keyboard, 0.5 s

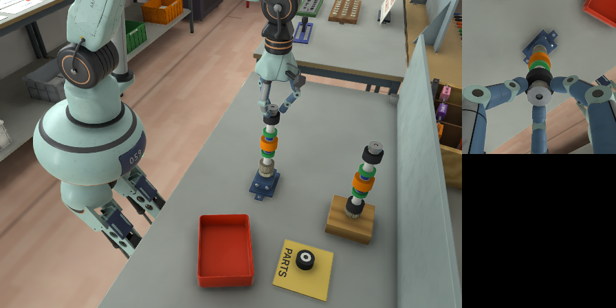R 107 481 741, 1 100 0, -100 1 7, 32, tips 0 -24 147, 21 12 147, -21 12 147. Base. Camera 745, 1 65 76, 100 -1 0

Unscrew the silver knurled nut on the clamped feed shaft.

> e2 x22 thumb 0 7 -3 index -8 -5 -4 middle 8 -5 -4
